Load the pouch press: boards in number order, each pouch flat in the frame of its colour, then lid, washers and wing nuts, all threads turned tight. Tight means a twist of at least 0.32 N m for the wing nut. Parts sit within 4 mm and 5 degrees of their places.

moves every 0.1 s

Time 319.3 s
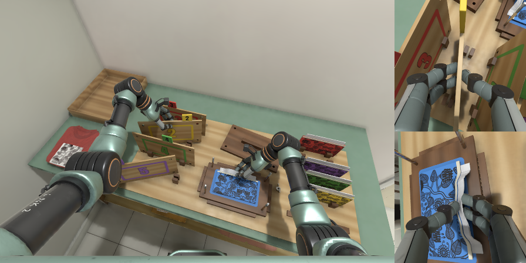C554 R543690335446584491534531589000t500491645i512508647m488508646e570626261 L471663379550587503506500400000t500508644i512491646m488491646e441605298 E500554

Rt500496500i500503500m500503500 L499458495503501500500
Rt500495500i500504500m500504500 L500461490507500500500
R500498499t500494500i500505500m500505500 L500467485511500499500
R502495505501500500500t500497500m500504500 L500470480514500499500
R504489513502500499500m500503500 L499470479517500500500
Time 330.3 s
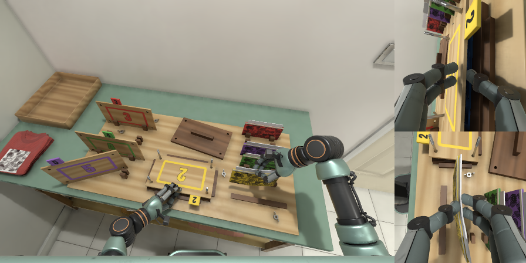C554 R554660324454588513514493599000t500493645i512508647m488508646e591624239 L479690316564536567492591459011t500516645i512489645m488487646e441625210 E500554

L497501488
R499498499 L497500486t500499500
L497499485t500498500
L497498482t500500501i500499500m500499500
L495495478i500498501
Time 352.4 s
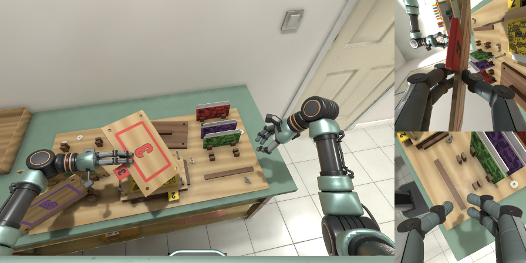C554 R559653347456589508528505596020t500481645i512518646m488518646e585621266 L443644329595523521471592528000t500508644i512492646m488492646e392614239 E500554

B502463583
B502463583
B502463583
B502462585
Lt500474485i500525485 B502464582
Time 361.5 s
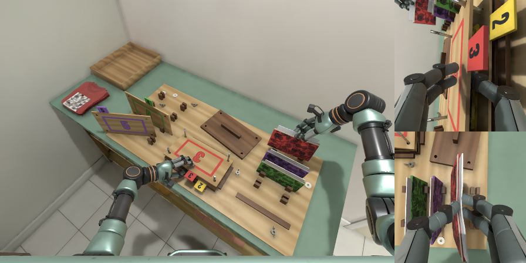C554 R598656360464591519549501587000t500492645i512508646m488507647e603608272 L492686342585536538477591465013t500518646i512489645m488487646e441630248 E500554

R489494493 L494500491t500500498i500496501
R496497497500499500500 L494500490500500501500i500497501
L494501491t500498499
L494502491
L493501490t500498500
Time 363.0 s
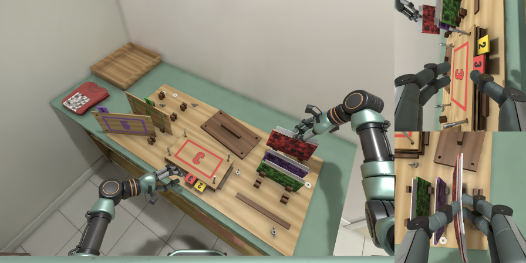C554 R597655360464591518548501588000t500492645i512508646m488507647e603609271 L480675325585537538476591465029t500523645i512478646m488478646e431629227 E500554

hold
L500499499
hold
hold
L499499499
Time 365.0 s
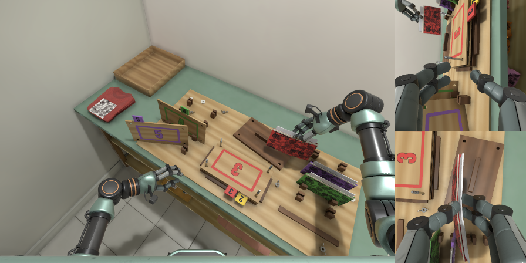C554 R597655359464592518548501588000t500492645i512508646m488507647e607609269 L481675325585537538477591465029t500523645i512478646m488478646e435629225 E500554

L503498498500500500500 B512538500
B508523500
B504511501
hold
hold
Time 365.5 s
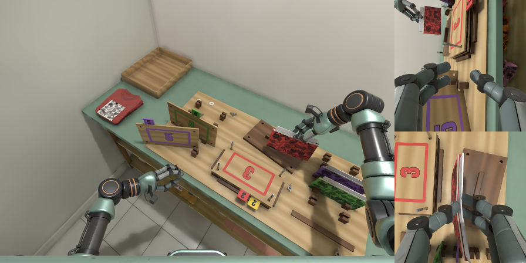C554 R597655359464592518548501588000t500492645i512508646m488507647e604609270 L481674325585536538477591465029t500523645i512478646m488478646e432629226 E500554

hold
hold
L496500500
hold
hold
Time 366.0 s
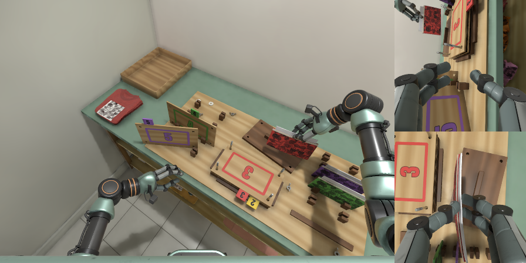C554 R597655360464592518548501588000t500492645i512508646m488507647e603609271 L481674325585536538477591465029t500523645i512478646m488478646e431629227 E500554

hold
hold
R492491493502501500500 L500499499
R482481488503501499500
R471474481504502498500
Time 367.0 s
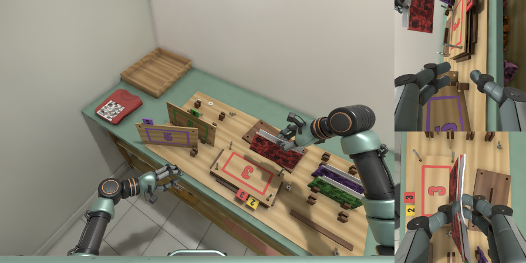C554 R570642342470589534553486584000t500492645i512508646m488507647e604615251 L480674325585537538477591465029t500523645i512478646m488478646e431629227 E500554

R453508470506503498500
R454516470507503498500
R458523471506503499500
R462528473505502499500
R474532481501502501500
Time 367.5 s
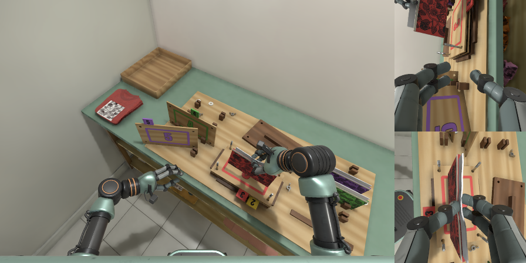C554 R549653329474586544557476579000t500492645i512508646m488507647e573629230 L481674325585536538477591465029t500523645i512478646m488478646e431629227 E500554

R486533490496501503500
R501531503491500507500
R511527515488500509500
R518521523487500509500
R518517525488500509500
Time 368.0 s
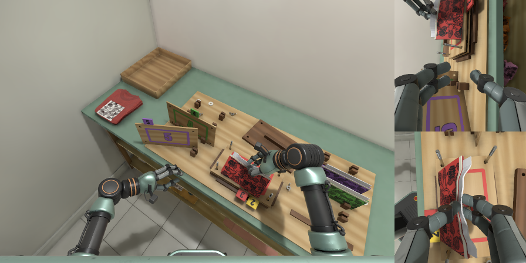C554 R551667333463588529559499581000t500492645i512508646m488507647e575629236 L480674325585537538477591465029t500523645i512478646m488478646e431629227 E500554

R518517524489500509500
R516519522490500508500
R514521520490500507500
R513524519490500507500
R512524515490500507500
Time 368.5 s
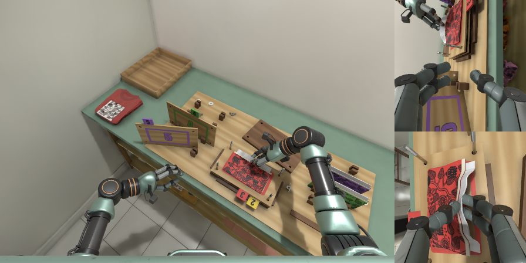C554 R559679345450586512557523579000t500492645i512508646m488507647e583625257 L480674325585537538477591465029t500523645i512478646m488478646e431629227 E500554

R509521511491500507500
R504511505495500504500
R501503501
hold
hold
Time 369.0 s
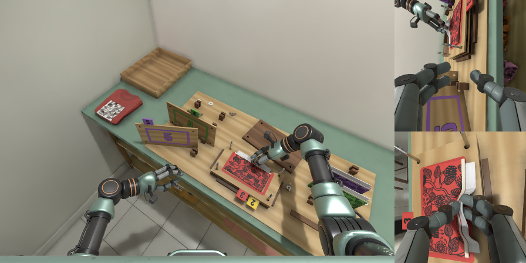C554 R560683347446584506556531577000t500492645i512508646m488507647e583622265 L480674325585536538477591465029t500523645i512478646m488478646e431629227 E500554

R499500498500498500500
R499501498500496500500
hold
hold
R500499498500499500500
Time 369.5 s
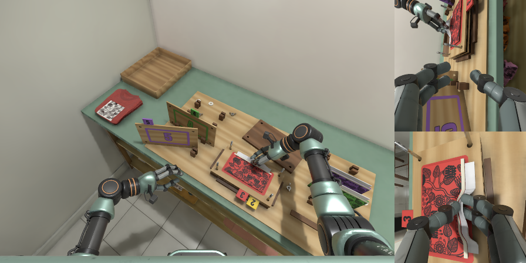C554 R560684346445584504553531579000t500492645i512509646m488506646e582622266 L480674325585537538477591465029t500523645i512478646m488478646e431629227 E500554

hold
hold
R500499500
hold
hold
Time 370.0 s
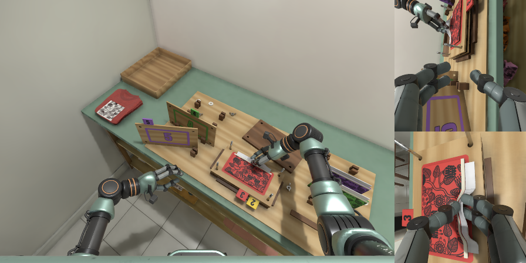C554 R560684346445584503553531579000t500492645i512509646m488506646e582622266 L480674325585537538477591465029t500523645i512478646m488478646e431629227 E500554

R499499501
R500499502
R500499501
hold
hold
Rt500504498i500497499m500497498
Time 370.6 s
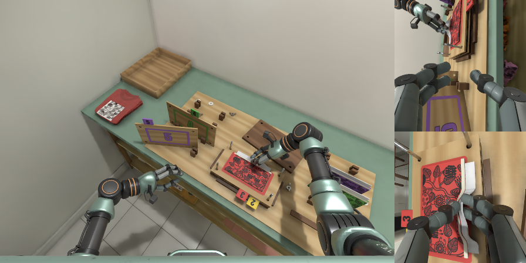C554 R560684347445584503553531579000t500492645i512509646m488506646e582622267 L480674325585537538477591465029t500523645i512478646m488478646e431629227 E500554

Rt500499500i500499500m500499500
Rt500499500i500502500m500502500
Rt500498500i500503500m500503500
Rt500497500i500504500m500504500
Rt500494500i500505500m500506500
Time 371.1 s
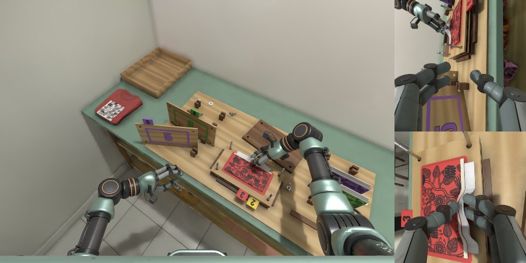C554 R560684347445584503553531579005t500489645i512512647m488510646e582622267 L480674325585537538477591465029t500523645i512478646m488478646e431629227 E500554

Ri500503500m500506500
Rm500504500
hold
hold
hold
hold
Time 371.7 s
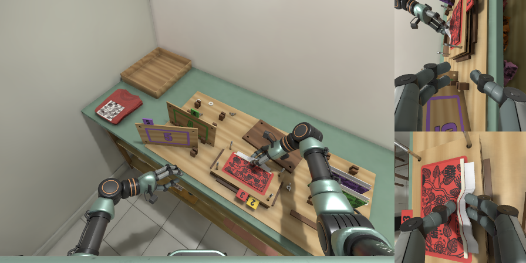C554 R560684347445584503553531579013t500485645i512515647m488515647e582622267 L480674325585537538477591465029t500523645i512478646m488478646e431629227 E500554

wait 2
R502496502
R506493508500499499500
R507484510503499497500
R504470507508500495500
R500461500511500493500t500496500i500503500m500503500
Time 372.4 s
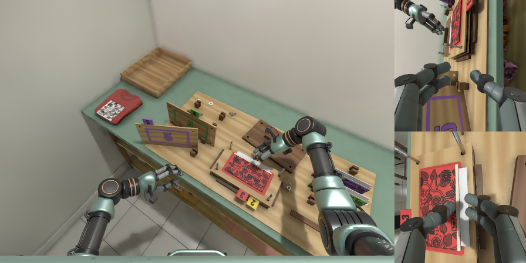C554 R563677350449586507553525581013t500484645i512515647m488515647e583621267 L480674325585537538477591465029t500523645i512478646m488478646e431629227 E500554

R497456498512499493500
R496461498510498494500i500503500
R497471500507498496500
R498482501504499498500
R499492500
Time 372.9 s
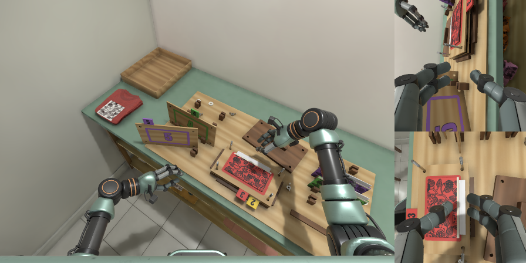C554 R562660351457588520553507585020t500481645i512518647m488518647e586622261 L480674325585536538477591465029t500523645i512478646m488478646e431629227 E500554

hold
hold
hold
B500498496
B500493485
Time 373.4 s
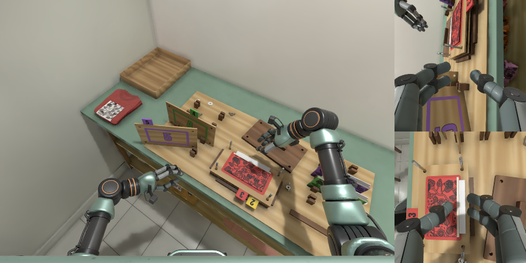C554 R562660351457588520553507585020t500481645i512518647m488518647e586622261 L481674325585536538477591465029t500523645i512478646m488478646e431629227 E500554

B500486468
B500479452
R505500499 B499473440
B499469432
B498468428
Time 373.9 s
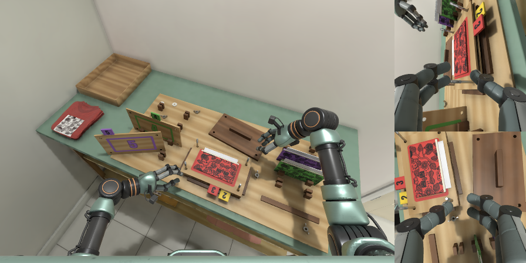C554 R562660351456588520553507585020t500481645i512518647m488518647e584622263 L481674325585536538477591465029t500523645i512478646m488478646e429629225 E500554

B499469430
B499472436
B499477447
B499484462
B500492480
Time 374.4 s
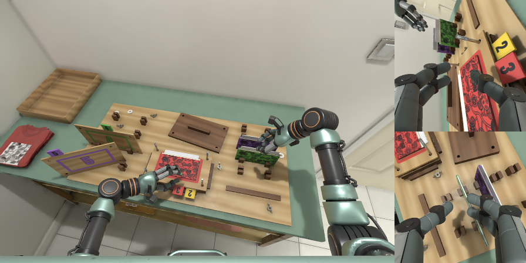C554 R561660351456588520553507585020t500481645i512518647m488518647e584622262 L480674325585537538476591465029t500523645i512478646m488478646e429629226 E500554

hold
hold
hold
hold
hold
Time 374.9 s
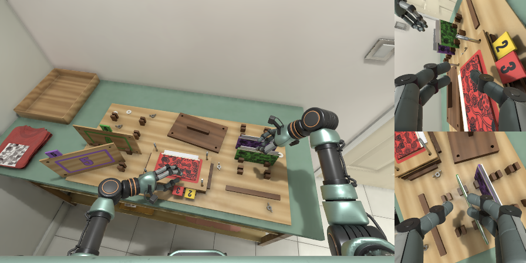C554 R562660351457588520553507585020t500481645i512518647m488518647e587622261 L481674325585536538477591465029t500523645i512478646m488478646e432629227 E500554

hold
hold
hold
hold
L493489503494498502500
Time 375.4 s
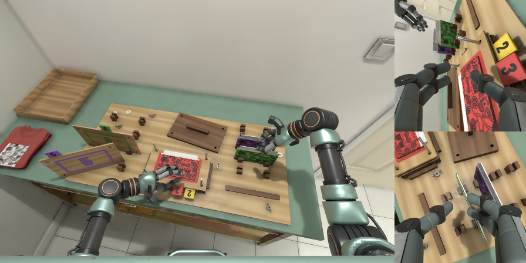C554 R562660351457588520553507585020t500481645i512518647m488518647e586622261 L480674325585537538477590464029t500523645i512478646m488478646e431629227 E500554

L487479507488496505500
L481472510483493507500
L478469512480489507500
L475468514480483507500
L474469515480479507500
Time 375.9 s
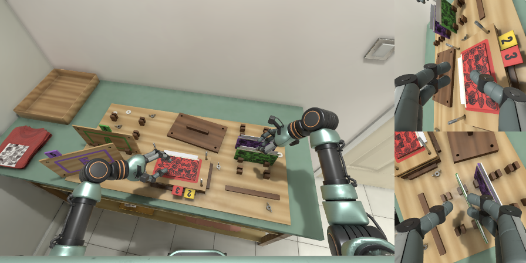C554 R562660351456588520553507585020t500481645i512518647m488518647e586622261 L469660332571559538477571433029t500523645i512478646m488478646e424628230 E500554

L473472514481475506500
L473473515481470504500
L472477515483467502500
L471478516484463500500
L469480517486459497500
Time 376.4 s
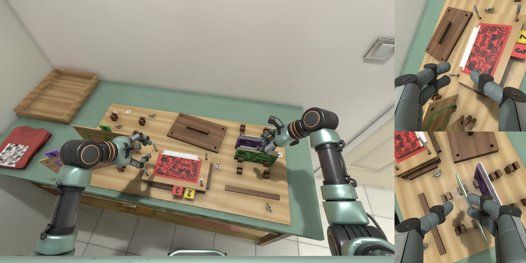C554 R562660351456588520553507585020t500481645i512518647m488518647e586622261 L453648341542576549521545413029t500523645i512478646m488478646e419628236 E500554

L468482518487456495500
L468486517489454493500
L469488517491453491500
L470491517493453489500
L470493518494453488500
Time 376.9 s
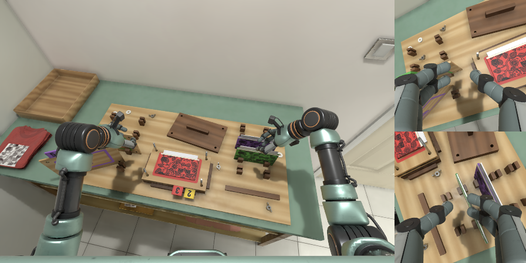C554 R562660351456588520553507585020t500481645i512518647m488518647e586622261 L436642351509582557586522454029t500523645i512478646m488478646e422628245 E500554

L469495518496453488500
L470496517497453489500
L471498516498453489500
L471499517499452490500
L471501517500452492500
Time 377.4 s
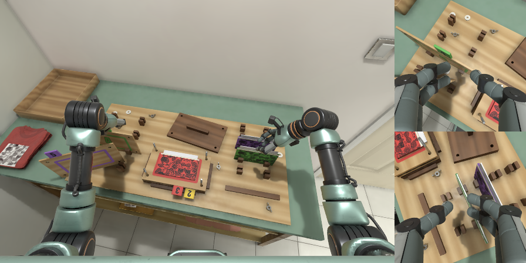C554 R562660351456588520553507585020t500481645i512518647m488518647e586622261 L419641360479585548593502536029t500523645i512478646m488478646e427627259 E500554

L472502517500452493500
L472504517500453495500
L472504518500454497500
L476504515500459500500
L480503512499467502500
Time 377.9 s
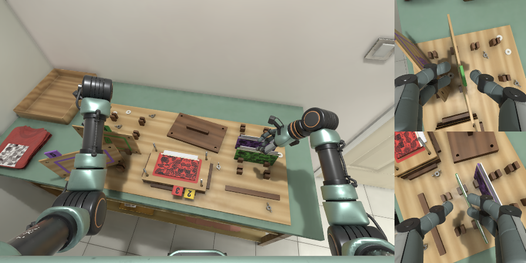C554 R562660351457588520553507585020t500481645i512518647m488518647e586622260 L405644368456587520539499592029t500523645i512478646m488478646e432619279 E500554

L486503508499475502500
L490502505500483501500
L495500501500492501500
L498499499
hold
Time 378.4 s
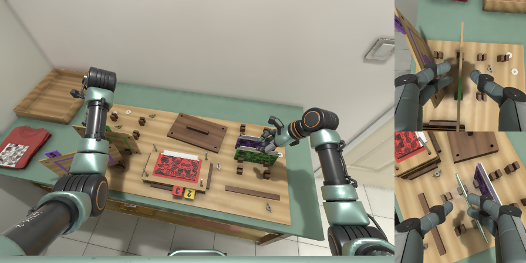C554 R562660351456588520553507585020t500481645i512518647m488518647e587622260 L402644370451587509519500598029t500523645i512478646m488478646e432614287 E500554

hold
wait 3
L501499499
hold
hold
hold
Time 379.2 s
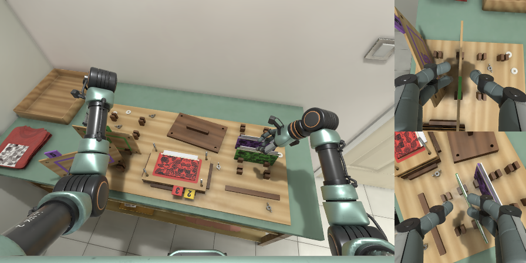C554 R562660351456588520553507585020t500481645i512518647m488518647e586622260 L402645371451587510520500598029t500523645i512478646m488478646e433614287 E500554

L500509500
L500519500501499500500t500497500i500503500m500503500
L500528499t500496500i500504500m500504500
L499530499t500496500i500504500
L499533499i500501500m500501500
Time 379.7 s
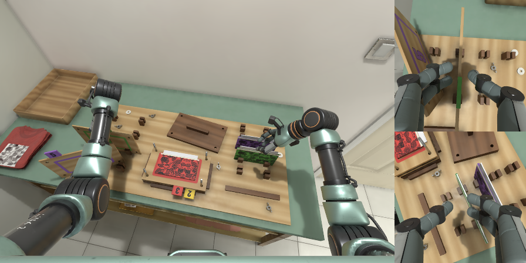C554 R562660351456588520553507585020t500481645i512518647m488518647e586622260 L402657371451586510519500598022t500520645i512481646m488481646e433615286 E500554

L500532499t500488496i500509497m500509497
L500527499t500497499i500502499m500502499
L500522498t500489495i500509497m500509497
L500512498t500501501i500499501m500499501
L500503499t500494498i500504499m500504499
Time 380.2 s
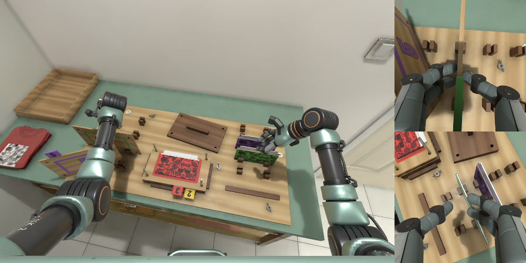C554 R562660351456588520553507585020t500481645i512518647m488518647e586622260 L402668371451586510519500598007t500511642i512487645m488487644e434615285 E500554

Lt500508504i500495503m500495503
Lt500502503i500500502m500500502
Lt500501503i500501502m500501502
Lt500497501i500504501m500504501
Lt500495500i500505500m500505500
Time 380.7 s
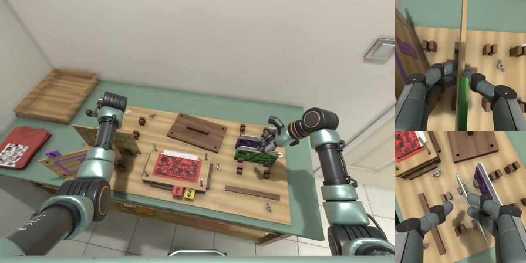C554 R562660351456588520553507585020t500481645i512518647m488518647e586622260 L402668371451586510519499598007t500512646i512488647m488488647e434615285 E500554

Lt500495500i500506500m500506500
Lt500495500i500506500m500506500
Lt500494498i500505498m500505498
Lt500482490i500513493m500513493
Lt500472482i500522488m500521488
Lt500470479i500524486m500524486
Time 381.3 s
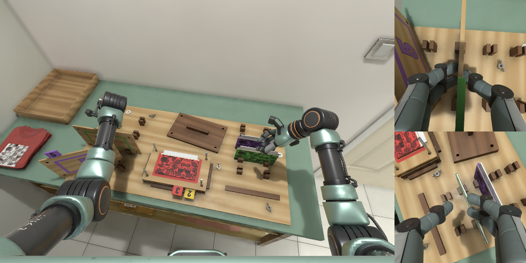C554 R562660351456588520553507585020t500481645i512518647m488518647e587622260 L402668371451586510519500598000t500508645i512491647m488491646e434615285 E500554

Lt500470480i500525486m500525486
Lt500471481m500525487
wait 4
L500498499
hold
hold
R502502501501494500500 L500486498
R504505504502487499500 L500472498
R506507506502482499500 L501458498502500500500
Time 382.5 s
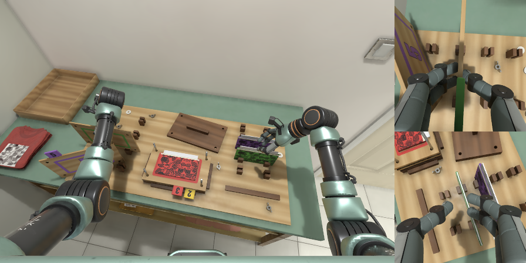C554 R563662352455588516542505590020t500481645i512518647m488518647e587622263 L402661371451586510519499598000t500508645i512491647m488491646e434615285 E500554

R506508506502481499500 L502451498505501500500
R505507506502483499500 L506446494512502500500
R504506504502486499500 L511446489518502500500
R502502501501492499500 L519451485520503498500
L526454482520504497500
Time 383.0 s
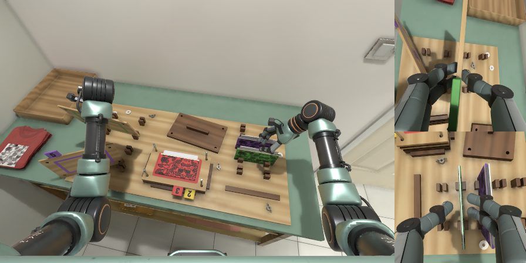C554 R565665354453588507520503598020t500481645i512518647m488518647e585619271 L408635367453581535523473594000t500508645i512491647m488491647e434621276 E500554

R501499499 L532461479517510496500
L535468477513517497500
L532477479508525501500
L527484482504531505500
L522490485501533508500
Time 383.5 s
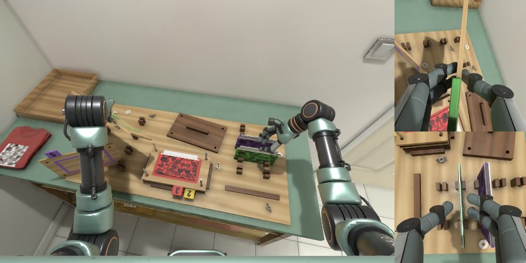C554 R565665354453588507520503598020t500481645i512518647m488518647e584619271 L425622358473574562557460572000t500508645i512491647m488491647e440628260 E500554

L519493486500533510500
L518495487501532512500
L518496487501532514500
L517496488501531515500
L516497489501530515500
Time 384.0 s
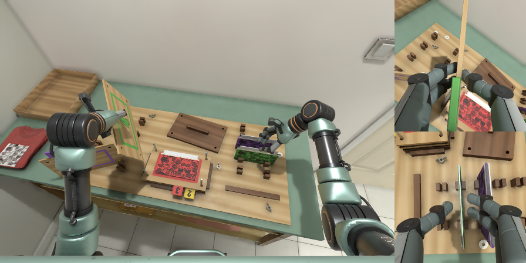C554 R565665355454588507520503598020t500481645i512518647m488518647e585619271 L435620352495569572594479527000t500508645i512491647m488491647e434630249 E500554

L516499490502530515500
L515500490502530516500
L514500490503530517500
L514499490504530517500
L514501490504530516500
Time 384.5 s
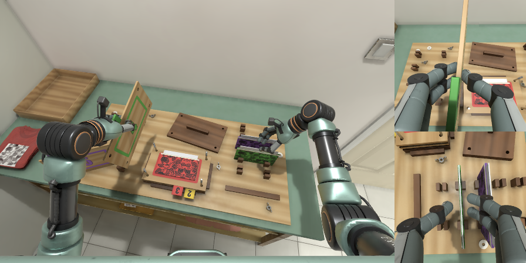C554 R565665355454588507520503598020t500481645i512518647m488518647e585619271 L443620347515567573596508473000t500508645i512491647m488491647e425629243 E500554

L513501491504530516500
L513502491505530516500
L513503491506530515500
L514503491506531514500
L514503491507531513500
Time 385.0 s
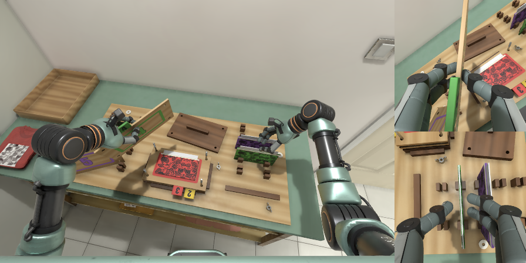C554 R565665355454588507520503598020t500481645i512518647m488518647e585619271 L451622343535567565562536430000t500508645i512491647m488491647e415626240 E500554

L514504491509531512500
L514506491510531511500
L515507490511532509500
L515508490512532507500
L515510490514531505500
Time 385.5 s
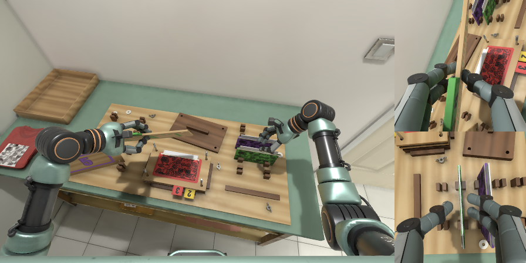C554 R565665355454588507520503598020t500481645i512518647m488518647e585619271 L460626338558563552509558419000t500508645i512491647m488491647e407623239 E500554

L515512491515530502500
L515514490517528498500
L515516490518525495500
L515519490519521492500
L515520490519517489500
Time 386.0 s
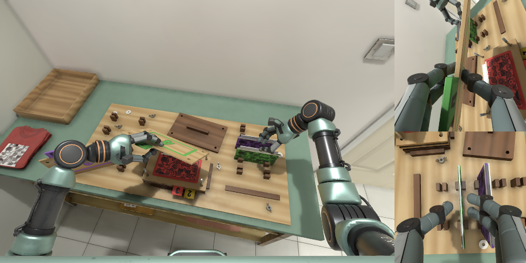C554 R565665355454588507520503598020t500481645i512518647m488518647e585619271 L468635333582544538483581443000t500507645i512491647m488491647e408624235 E500554

L513524491520511487500t500472482m500526485
L512526492521505486500
L510528492521499486500
L509531492521494486500
L507533494520488489500
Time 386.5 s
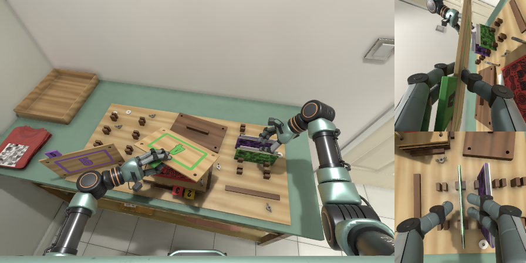C554 R565665355454588507520503598020t500481645i512518647m488518647e585619271 L474649330588507546504597477000t500507645i512491647m488491647e420627226 E500554

L505535495518483492500
L503539496516479496500
L502540497513478500500
L502534497509481502500
L501527497505486503500
